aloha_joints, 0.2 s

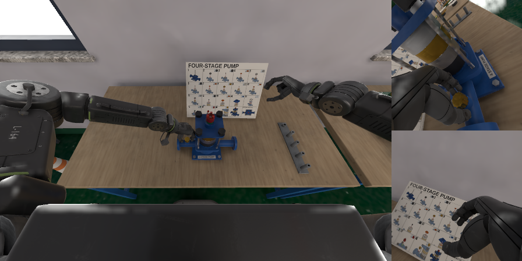R joints 86 87 -94 120 68 -20 51, 517 -283 1092, 30 50 -81, 94 0 34, 38, tips 13 14 104, 20 65 105, 5 64 105, -8 34 55, -17 33 50. L joints 88 37 -122 109 73 -23 4, 427 42 884, -1 0 -100, -26 96 1, 34, tips 13 -16 105, 20 -63 105, 6 -62 105, -8 -35 53, -18 -33 49. Torso joints 782. Base. Head 0 57. Camera 124 -2 1438, 54 0 -84, 0 -100 0
[1.529, 0.642, -2.129, 1.909, 1.275, -0.398, 0.078, 0.42, 0.013, -0.016, 0.105, 0.020, -0.063, 0.105, 0.006, -0.062, 0.105, -0.008, -0.035, 0.053, -0.018, -0.033, 0.049, 1.496, 1.514, -1.643, 2.091, 1.179, -0.352, 0.897, 0.47, 0.013, 0.014, 0.104, 0.020, 0.065, 0.105, 0.005, 0.064, 0.105, -0.008, 0.034, 0.055, -0.017, 0.033, 0.050, 0.782, 0.000, 0.000, 0.000, 0.000, 0.999]

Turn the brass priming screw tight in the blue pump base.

[1.306, 0.724, -1.875, 2.044, 0.695, -0.719, 0.776, 0.42, 0.013, -0.016, 0.105, 0.020, -0.063, 0.105, 0.005, -0.063, 0.105, -0.008, -0.034, 0.054, -0.018, -0.033, 0.050, 1.497, 1.514, -1.642, 2.091, 1.181, -0.352, 0.895, 0.48, 0.013, 0.013, 0.104, 0.020, 0.065, 0.105, 0.005, 0.064, 0.105, -0.008, 0.035, 0.055, -0.017, 0.033, 0.050, 0.782, 0.000, 0.000, 0.000, -0.001, 0.999]
